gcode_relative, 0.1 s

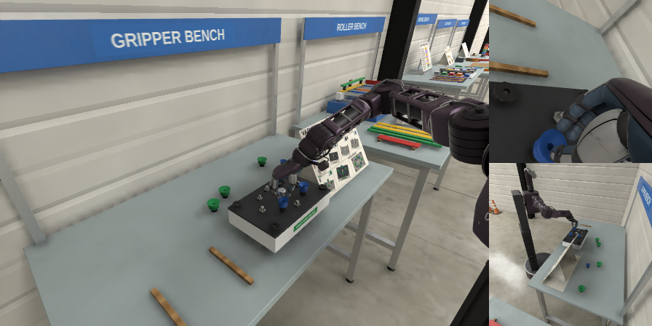R 405 -370 173, 0 0 -100, 100 -4 0, 14, tips 13 26 105, 20 53 105, 5 52 106, -8 34 55, -18 33 50. Base. Camera 556 276 635, -5 -88 -47, -100 7 -3

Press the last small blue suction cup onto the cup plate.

G91 G1 X0.0 Y0.0 Z0.0 A0.0 B0.0 C0.0 S14.0
